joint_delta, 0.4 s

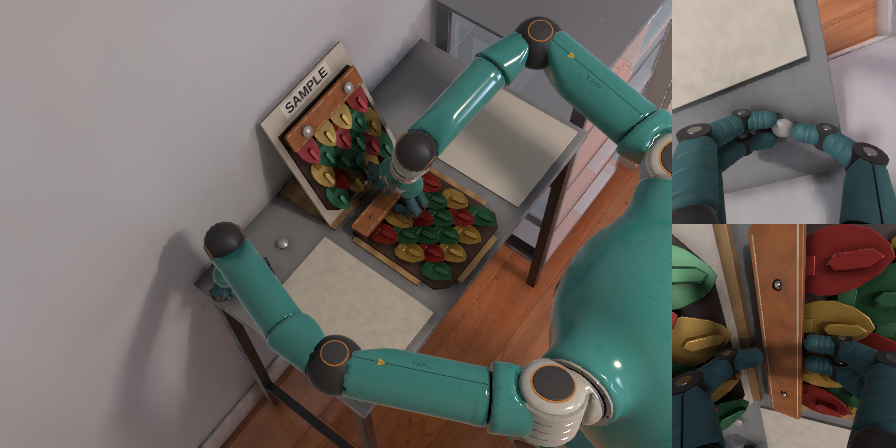R joints 121 50 -83 103 -100 81 87, 552 -52 28, 27 -2 -96, -96 11 -27, 38, tips 0 -28 129, 12 26 130, -12 28 130. L joints 114 52 -81 50 -83 81 83, 699 254 4, 7 -3 -100, 50 87 0, 14, tips 0 16 130, 12 -14 131, -12 -15 131. Torso joints 330. Base. Camera 72 649 1546, 32 -35 -88, -84 -54 -9

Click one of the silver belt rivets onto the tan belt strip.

R529531509529542519497507t500498500i500504501m500503500 L507503515503492519503486t500492494i500509496m500509496 B500500500
